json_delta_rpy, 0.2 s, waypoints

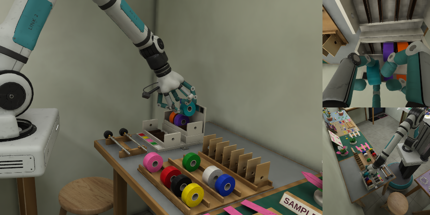R 595 269 123, 49 0 -87, 57 76 32, 48, tips 0 -18 144, 25 -8 109, 16 22 109, -30 42 148, -26 -9 108. Base. Camera 300 -808 448, 19 94 -28, 98 -18 4

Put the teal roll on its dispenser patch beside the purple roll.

{"arm": {"position": {"x": -0.4, "y": -0.7, "z": -16.5}, "rotation": {"roll": -0.9, "pitch": -0.3, "yaw": 0.0}, "grip": 0.21, "thumb": {"thumb_x": 0.0, "thumb_y": 3.4, "thumb_z": -1.8}, "index": {"index_x": 0.1, "index_y": 0.0, "index_z": -0.1}, "middle": {"middle_x": 0.3, "middle_y": -0.5, "middle_z": 0.2}, "ring": {"ring_x": 3.5, "ring_y": -6.3, "ring_z": -1.1}, "little": {"little_x": -0.1, "little_y": -0.1, "little_z": -0.1}}}
